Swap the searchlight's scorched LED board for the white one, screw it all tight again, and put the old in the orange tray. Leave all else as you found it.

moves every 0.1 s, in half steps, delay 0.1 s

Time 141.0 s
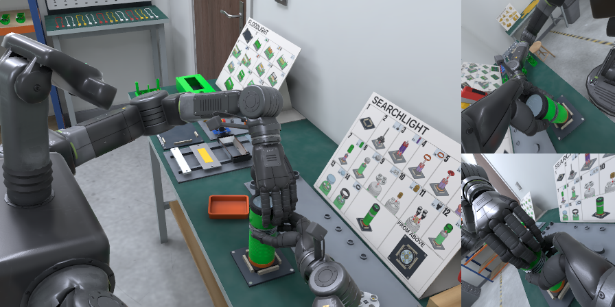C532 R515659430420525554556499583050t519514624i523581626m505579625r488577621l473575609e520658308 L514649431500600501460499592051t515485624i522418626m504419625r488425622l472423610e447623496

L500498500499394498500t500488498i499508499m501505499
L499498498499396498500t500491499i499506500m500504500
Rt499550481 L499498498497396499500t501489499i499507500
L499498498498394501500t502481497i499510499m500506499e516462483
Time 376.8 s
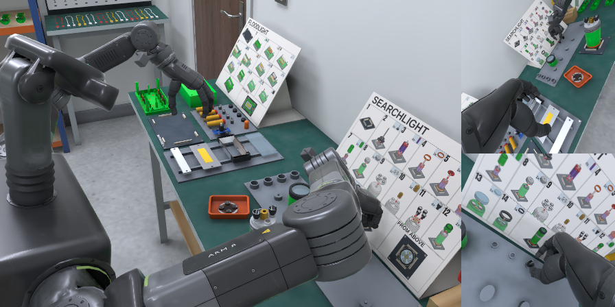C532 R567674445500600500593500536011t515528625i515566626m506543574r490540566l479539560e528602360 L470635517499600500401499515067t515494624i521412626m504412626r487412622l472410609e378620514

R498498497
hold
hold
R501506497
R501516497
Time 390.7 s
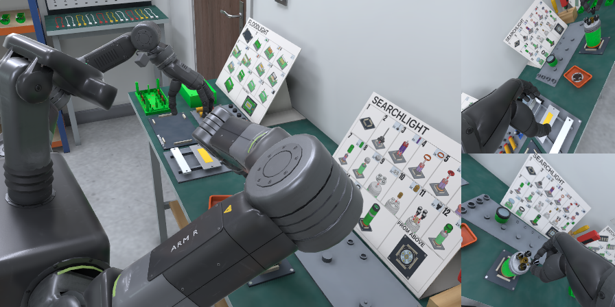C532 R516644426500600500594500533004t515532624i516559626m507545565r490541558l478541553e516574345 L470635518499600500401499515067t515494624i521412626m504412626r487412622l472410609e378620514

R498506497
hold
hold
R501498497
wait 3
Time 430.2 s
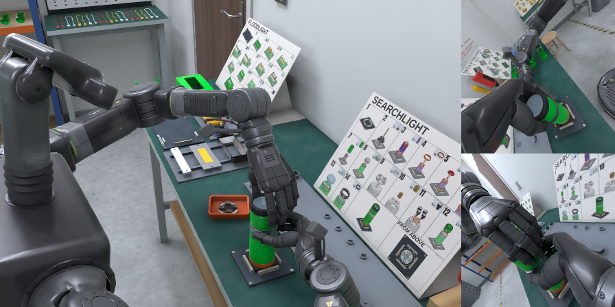C532 R515659429420525554556499583050t517515624i522581625m505579625r489578621l472576609e523651307 L514650431502600500478500598052t513487625i521418626m503420625r487427622l472425609e450622493

L492498498500562504500t502488499i500509499m501504499e540498457
L491498501500532504500t500498500i499500500m500499500
Lt500501500i500498500m500498500r500499500l500499500
Lt501501500i500497500m500498500r500498500l500498500
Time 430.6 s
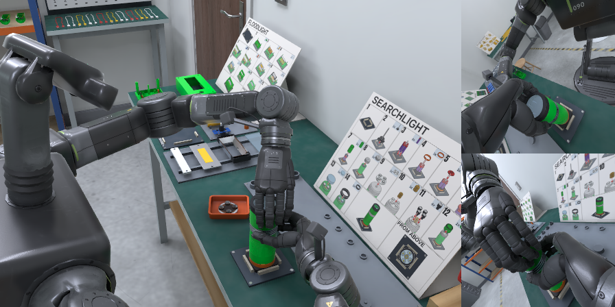C532 R515659429420525554556499583050t517515624i522581625m505579625r489578621l472576609e523651307 L514650431501600500515500599053t512488625i521419625m503420625r487427622l472425609e455622488

Lt502501500i500497500m500498500r500497500l500497500
L497498499t501502500i500497500m500497500r500496500l500496500
Lt502505500i500496500m500496500r500492500l500491500
Lt503504500i500499500r500490500l501492500
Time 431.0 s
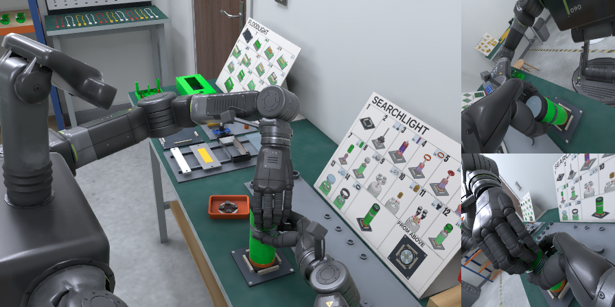C532 R515659430420525554556499583050t517515624i522581625m505579625r489578621l472576609e523651307 L514650431500600500516500599060t512490624i521415625m503417625r487424622l472422609e456622487

Lt502502500m501499500
Lt501499500l500497500
Li500501500l500498500
hold
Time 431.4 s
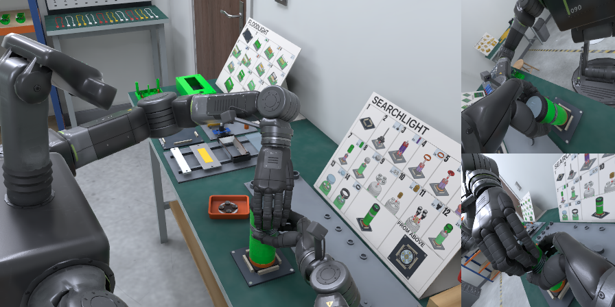C532 R515659430420525554556499583050t517515624i522581625m505579625r489578621l472576609e523651307 L514650431500600500515500599063t515493624i521414625m504415625r487415622l473413609e456622487

L498498501500478500500l500499500
L498498501500434500500
L499498503500398500500e438486563
L497498502499390498500
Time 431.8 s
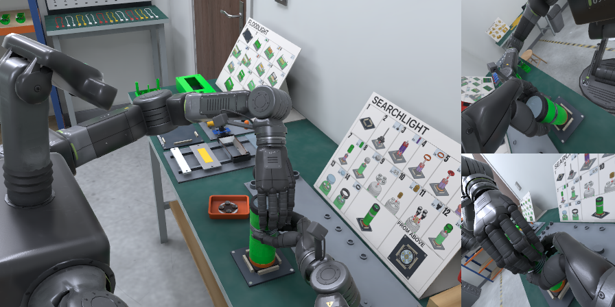C532 R515659430420525554556499583050t517515624i522581625m505579625r489578621l472576609e523651307 L514650431499600501477499597062t515492624i521415625m504415625r487415622l473412609e449621494

L498498501499392498500e440446544
L498498501499396498500
L498498501499400498500
L497500499499404498500
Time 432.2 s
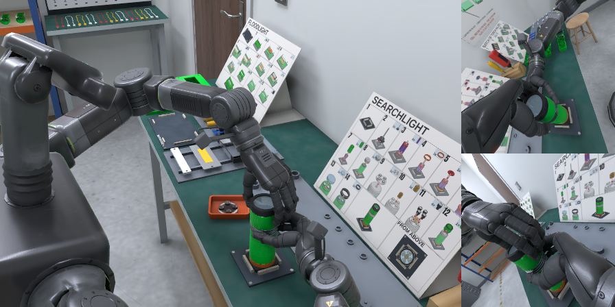C532 R515659429420525554556499583050t517515624i522581625m505580625r489578621l472576609e523651307 L514650431499600501418499558062t515492624i521415625m504415625r487415622l473412609e440610500

L499498498499402498500e503428477
L499498498500400500500
L498498501500394500500e535438446
L500500500497388499500
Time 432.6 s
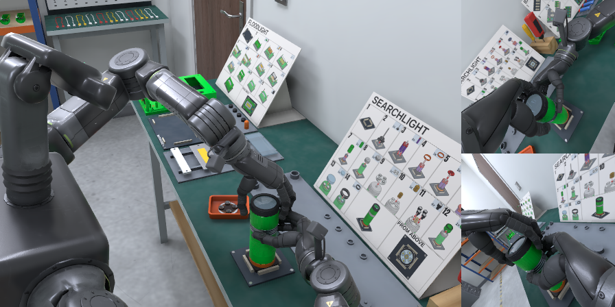C532 R515659430420525554556499583050t517515624i522581625m505580625r489578621l472576609e523651307 L514650431499600500400499501063t515492624i521414625m504415625r487415622l473412609e441600496

L500500500499380498500e558450415
L500498500500378500500
L498498501501376502500
L496500500499378503500
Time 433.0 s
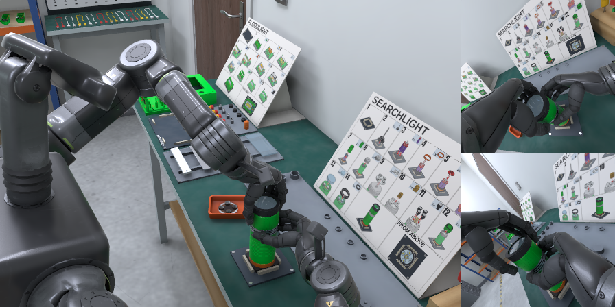C532 R515659429420525554556499583050t517515624i522581625m505580626r489578621l472576609e523651307 L514650431501600499440500420062t515492624i521415625m504415625r487415622l473412609e455591477

L496500500501378502500
L497500499501376502500t500497500i500503500m500503500r500503500l500503500
L497502499499376503500t500495500i500505500m500505500r500505500l500505500e536504420
L497502499498386501500i500505500m500505500e519480423
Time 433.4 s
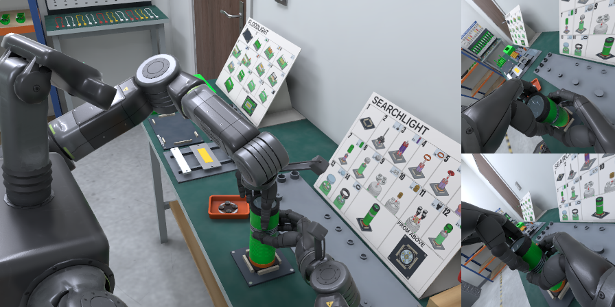C532 R515659429420525554556499583050t517515624i522581625m505580626r489578621l472576609e523651307 L514650431501600500510500400060t515491624i521416625m504416625r487416622l473414609e463593465

L498496501500424500500t500501500i500505500m500505500r500505500l500504500
L498496501t502491500i500504500m500502500r500505500l500505500
L497500502498494501500t503471495i500514498m500506498
Lt505453486i499522495m500510497
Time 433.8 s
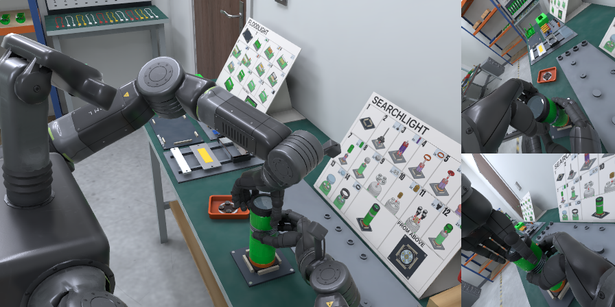C532 R516659430420525554556499583050t517515624i522581625m505580626r489578621l472576609e523651307 L514650431500600500552500414053t514489624i521420625m504421625r487423622l473421609e466591455

Lt505450483i499526494m500511497
L497498502500524500500t505450482i499528493m500514497r500501500l500501500
L497500502500564500500t504456486i499527494m501513497r500504500l500504500e490504537
L498500504500598500500t503463490i499522496m501511498
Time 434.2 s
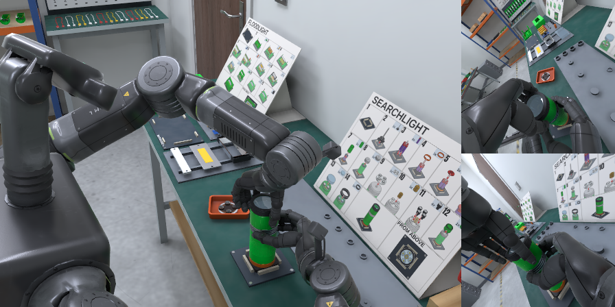C532 R515659430420525554556499583050t517515624i522581625m505580626r489578621l472576609e523651308 L514650431500600500536500407051t514486624i521420625m504422625r487425622l473423609e465591457

L498498504498610501500t502471494i499518498m501508499
L499498503500612500500t501480496i500513498m500506499e460476562
L498500501500612500500t500486498i500510499m500505499
L497500499500614500500t500490499i500509499m500504499
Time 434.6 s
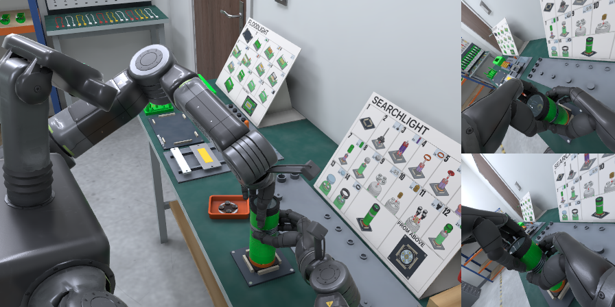C532 R515659430420525554556499583050t517515624i522581625m505580626r489578621l472576609e523651307 L514650431500600500462500408052t514487624i521419625m504421625r487427622l473425609e457588470

L497500499500612500500t500492500i500507500m500503500
L497500499500612500500t500487499i499510499m500505499
L497500499500612500500t501479497i499514498m501507499
L497498499500590500500t502469493i499520497m501510498
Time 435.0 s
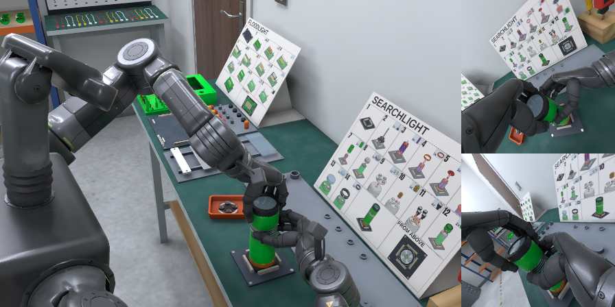C532 R515659429420525554556499583050t517515624i522581625m505579625r489578621l472576609e523651307 L514650431500600500408500460052t514487624i521419625m504421625r487427622l473425609e447593487

L497498499500548500500t502467492i500522496m501511497
Lt502468493
Lt501471494i499520497m500511498
Lt502474495i499517498m500510498
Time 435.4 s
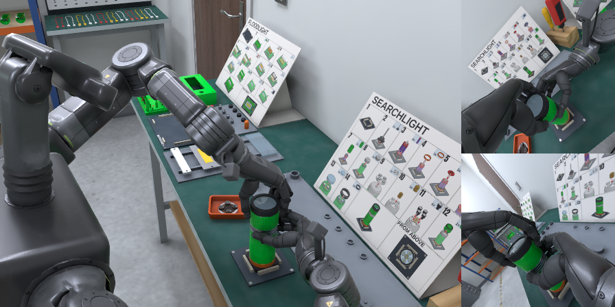C532 R515659429420525554556499583050t517515624i522581625m505579625r489578621l472576609e523651307 L514650431500600501402500480051t513486624i522419626m504421625r487427622l473425609e444596491

L497498499498504501500t502479496i499514498m500507498
L496498498498516501500t502483498i499513499m501507499
L496498498498530501500t502484498i499512499
L496498498498538501500t502483498i499514499e483516522
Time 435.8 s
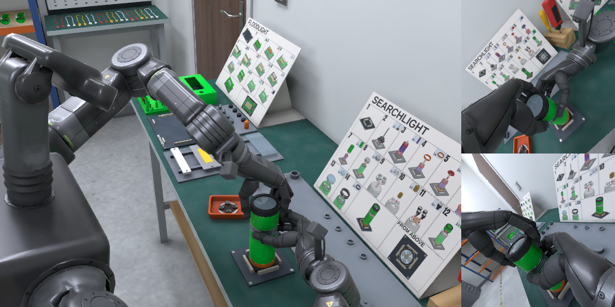C532 R515659429420525554556499583050t517515624i522581625m505579625r489578621l472576609e523651307 L514650431500600500401500487052t513486624i521418626m504420625r487427622l473425609e444596492

L497500499500540500500t502480497i500516498m501509498
L498500497500540500500t502478496i500517497
Rt500550481i497470493m501484496r500494499 L498498497500540500500t502477496i500518497
L496498498498540501500t503477496m500509498
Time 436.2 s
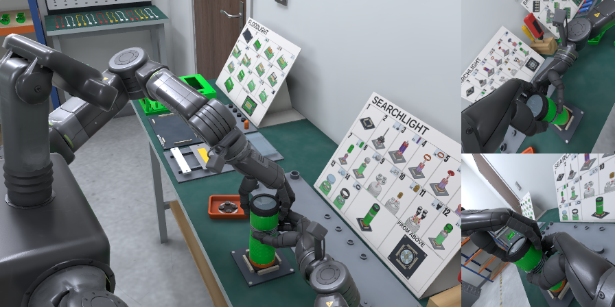C532 R515659429420525554556499583050t517515624i522581625m506579625r489578621l472576609e523651307 L514650431500600500402500517052t512486624i521419625m504420625r487427622l473425609e440601497

L496498498498540501500i499516498e489516513
L496498498498540501500t504478496
L496498498500540500500
L496498498500542500500
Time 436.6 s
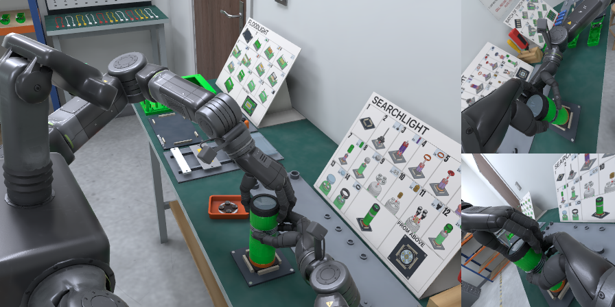C532 R515659429420525554556499583050t517515624i521581625m507579625r489578621l472576609e523651307 L514650431500600500410500543052t514486624i520418625m503421625r487427622l473425609e439605499

L495498496500542500500t501476496i500518498
L495498496498542501500t500475495i500519497m501509498
L495498496498542501500t500474495
L495498496498542501500t499474495m502509498
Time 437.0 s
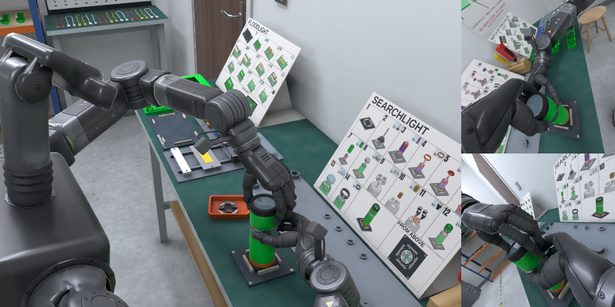C532 R515659430420525554556499583050t517515624i521581625m507579625r489578621l472576609e523651307 L514650431500600500425500566052t515486624i520418625m503421625r487427622l473425609e440610500

L495498496500540500500i501519497
L494498494500532500500
R497498499500500500500 L497498499500498500500t493474494
L498498501
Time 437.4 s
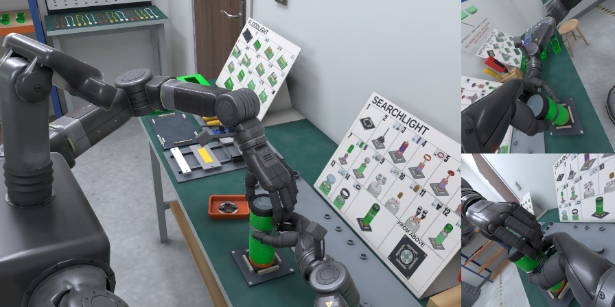C532 R515659430420525555556499583050t517515624i521581625m507579625r489578621l472576609e523651307 L514650431500600500437500578051t520487625i520419625m503422625r487427622l473425609e441613500

Lt491473494
hold
hold
L496498498500514500500t492474494i500518497
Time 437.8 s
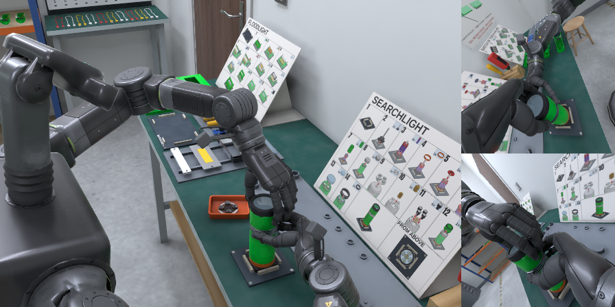C532 R515659430420525555557499582050t516515624i520581625m506579625r488578621l472576609e523651307 L514650431500600500432500573052t517487624i521419625m503421625r487427622l473425609e441612500

L495498496500526500500
L495498496500534500500t491475495i500517498
L495498496500534500500
Lt488475495
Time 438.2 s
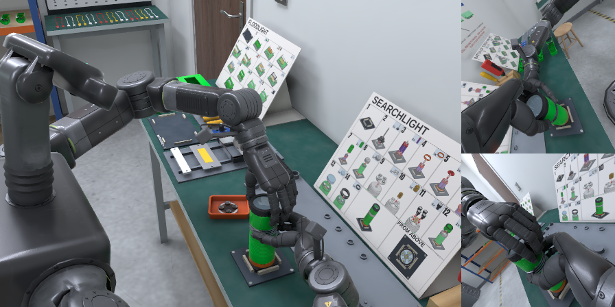C532 R515659430420525555557499582050t516515624i520581625m506579625r488578621l472576609e523651307 L514650431500600500444500583052t519487625i521420625m503421625r487427622l473425609e442614499

L499498498500512500500t487476495i501515498
hold
hold
Lt490475495m502508499
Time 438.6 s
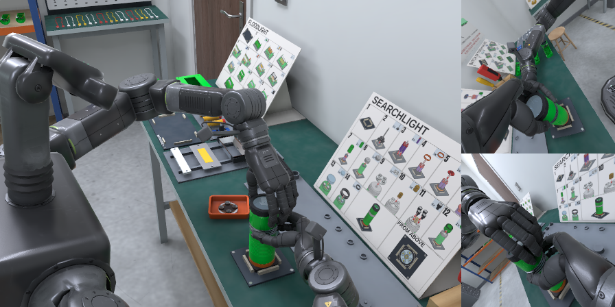C532 R515659430420525555557499582050t516515624i520581625m506579625r488578621l472576609e523651307 L514650431500600500449500586052t514487625i521420625m504421625r487427622l473425609e443616498

Lt494487498i500508499m501504499
Lt501500500i499500500m499500500
Lt501501500i500499500m500499500r500499500l500499500
Lt500501500i500498500m500498500r500498500l500498500
Lt499501500i501498500m500497500r500497500l500497500
Lt499502500i500497500m500497500r500496500l500496500
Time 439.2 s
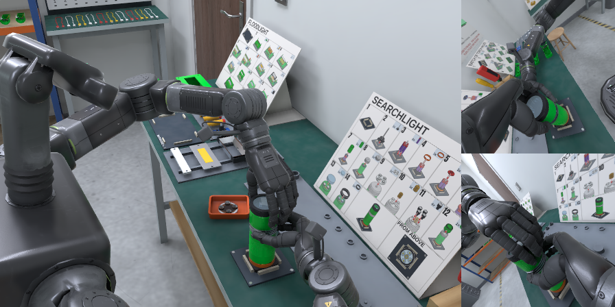C532 R515659429420525555556499583050t516515624i520581625m506579625r488578621l472576609e523651307 L514650430500600500450500587056t515490625i521418625m504419625r487426622l472424609e444616498

Lt500508500i500492500m500492500r500487500l500487500
Lt500509500i500491500m500490500r500483500l501487499
Lt500506500l501491499
Lm501496500l500495498
